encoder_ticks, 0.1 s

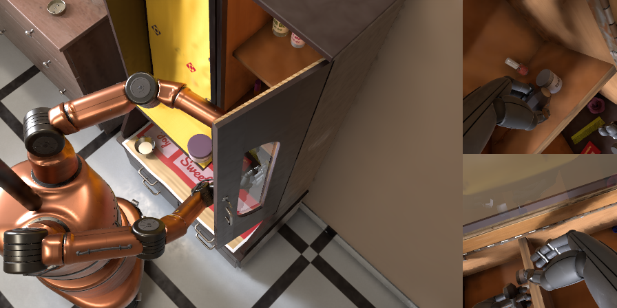R joints -1 100 29 57 149 69 -56, 678 121 918, 50 38 78, 85 -4 -52, 13, tips 12 27 104, 18 52 105, 3 52 105, -11 53 103. L joints 17 67 55 59 74 -75 -100, 698 199 969, 5 0 -100, -75 -66 -4, 4, tips 12 -39 102, 20 -52 104, 3 -58 108, -10 -65 102. Torso joints 89. Camera 537 -463 2425, 3 39 -92, 100 -1 3
2039,3190,2384,2698,3739,2833,1414,13,12,27,104,18,52,105,3,52,105,-11,53,103,2243,2805,2674,2716,2885,1200,914,4,12,-39,102,20,-52,104,3,-58,108,-10,-65,102,89

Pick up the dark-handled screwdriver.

2039,3190,2383,2698,3739,2833,1414,13,12,26,105,18,52,105,3,52,106,-11,53,103,2241,2804,2675,2711,2887,1200,909,4,13,-34,103,19,-46,103,3,-56,108,-10,-64,102,89
